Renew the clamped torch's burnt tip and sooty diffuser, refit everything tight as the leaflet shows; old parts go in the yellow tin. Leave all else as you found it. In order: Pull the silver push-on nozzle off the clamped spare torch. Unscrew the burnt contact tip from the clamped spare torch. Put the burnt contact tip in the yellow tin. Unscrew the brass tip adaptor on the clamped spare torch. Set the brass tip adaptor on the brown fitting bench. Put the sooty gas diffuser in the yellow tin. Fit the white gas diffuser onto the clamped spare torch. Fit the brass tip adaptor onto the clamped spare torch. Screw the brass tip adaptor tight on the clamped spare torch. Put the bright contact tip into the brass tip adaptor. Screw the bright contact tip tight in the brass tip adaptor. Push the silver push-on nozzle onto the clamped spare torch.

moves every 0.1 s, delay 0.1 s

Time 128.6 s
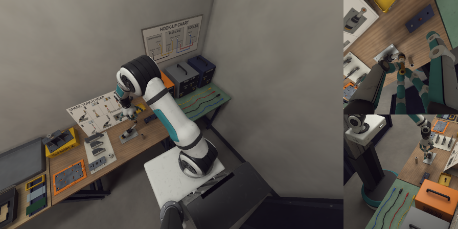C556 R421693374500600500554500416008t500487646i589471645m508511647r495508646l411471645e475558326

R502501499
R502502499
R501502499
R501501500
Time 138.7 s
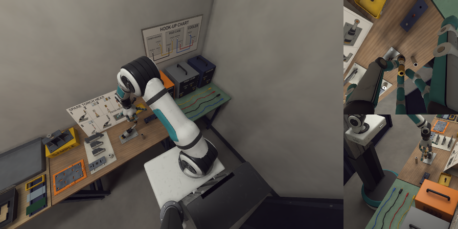C556 R422696375500600500541500409023t500481647i612464630m511516646r489516647l387463629e475559327

hold
R501499500
hold
Rt500501500i501499499m500499500r501499500
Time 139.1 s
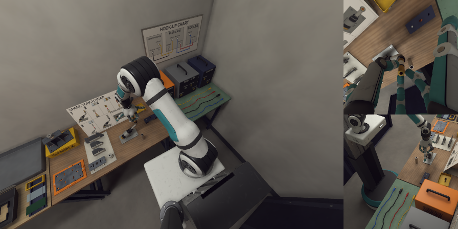C556 R422696375500600500556500417023t500481647i612464630m511516646r489516647l387463629e475559327

Rt500505500m498496500r503496500
Rm497496500
Rt500505500i501500499m497496500r503495500
Rt500505500m497496500r501499500
Rt500502500m499499500r501498499
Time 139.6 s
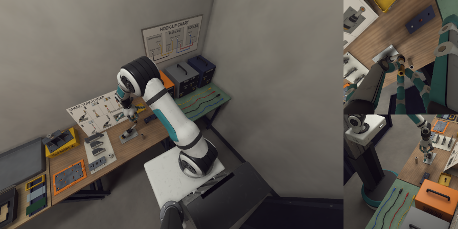C556 R422696374500600500556500417015t500485647i612463630m510513647r491513647l387463629e475559327

Rt500506496m496496496r504494496l502501502
Rt500510493i498501502m494492494r507490494l504502504
Rt500511493i494502505m493491494r507490494l506502505
R501499500500509501500i492502506m494492495l506502505
